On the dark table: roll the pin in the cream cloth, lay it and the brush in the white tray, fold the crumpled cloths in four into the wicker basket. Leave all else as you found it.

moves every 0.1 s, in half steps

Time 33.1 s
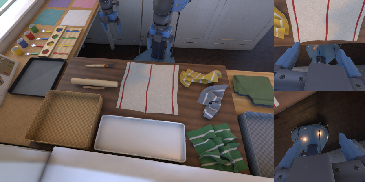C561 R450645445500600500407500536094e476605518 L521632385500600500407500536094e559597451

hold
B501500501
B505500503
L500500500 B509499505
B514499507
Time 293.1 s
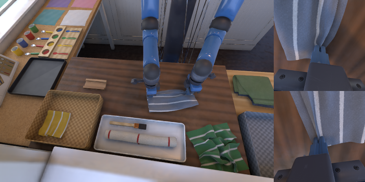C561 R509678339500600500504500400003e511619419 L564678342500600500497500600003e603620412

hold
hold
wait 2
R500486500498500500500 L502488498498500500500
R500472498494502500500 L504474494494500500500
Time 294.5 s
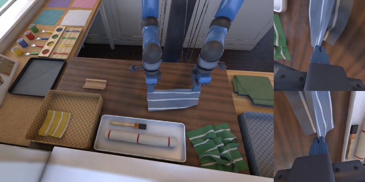C561 R508653334499598479499479402003e510620422 L565653333498598479501521598003e603620412

R495438492482506503500 L503440484484504501500
R496438500482504503500 L504438494482504499500
R496438504482504501500 L504438498482502499500
R496436504482504501500 L504438498482502499500
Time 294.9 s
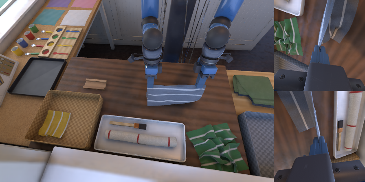C561 R507639333497594467496466406003e511621424 L565640331496594467504533594003e603620412

R496436504482504501500 L504436496482502499500
R496438504482504501500 L504438496482502499500
R497440508482504503500 L504440500482502499500
R497440514482504503500 L504440506482502497500
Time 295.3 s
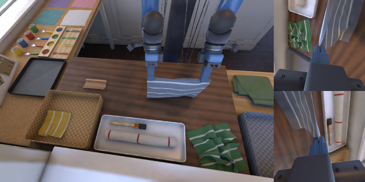C561 R507626334496589454494454412003e511621426 L565626330494589454506546589003e602620413

R499440520482504501500 L505440514482502497500
R500442524482504501500 L505442518482502499500
R500444526482504501500 L505444520482502499500
R500444526482504501500 L505446520482502499500
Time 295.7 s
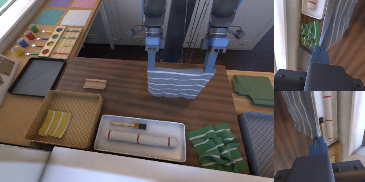C561 R508613339494581442492442419003e511622429 L565613334493582443508558581003e602621415

R497454520486502501500 L505456516484500499500
R497468514490502501500 L505468510490500499500
R497484508 L504484504494500498500
L504496500
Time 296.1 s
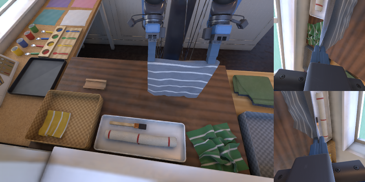C561 R508605343494577436491436424003e511623430 L565606336492576436508564576003e601621416

hold
hold
hold
hold
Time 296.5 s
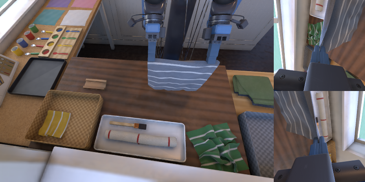C561 R508605343494577436491436424003e511623430 L565606336492576436508565576003e601621416

hold
hold
hold
hold
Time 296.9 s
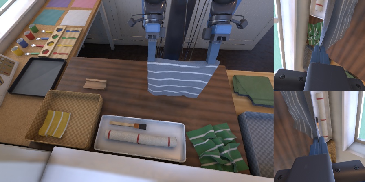C561 R508605343494577436491436424003e511623430 L565606336492576436508565576003e601621416

hold
hold
hold
hold
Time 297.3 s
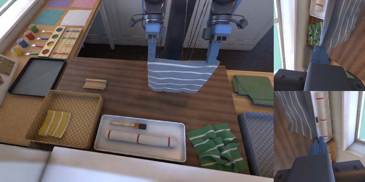C561 R508605343494577436491436424003e511623430 L565606336492576436508565576003e601621416

hold
hold
hold
hold
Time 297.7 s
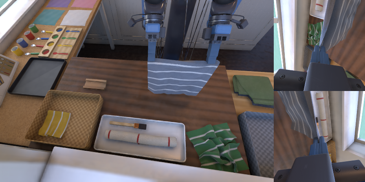C561 R508605343494577436491436424003e511623430 L565606336492576436508565576003e601621416

hold
hold
hold
hold
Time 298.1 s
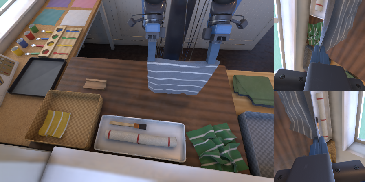C561 R508605343494577436491436424003e511623430 L565606336492576436508565576003e601621416

hold
hold
hold
hold
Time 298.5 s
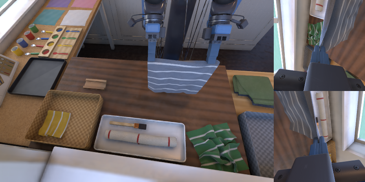C561 R508605343494577436491436424003e511623430 L565606336492576436508565576003e601621416

hold
hold
hold
hold
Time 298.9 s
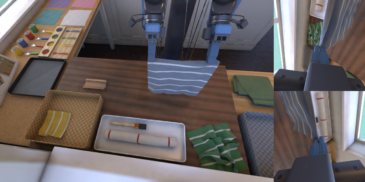C561 R508605343494577436491436424003e511623430 L565606336492576436508565576003e601621416

hold
hold
hold
hold
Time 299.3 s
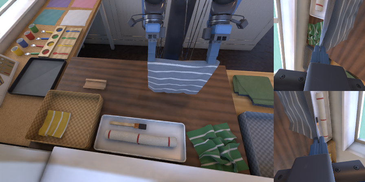C561 R508605343494577436491436424003e511623430 L565606336492576436508565576003e601621416

hold
hold
hold
hold
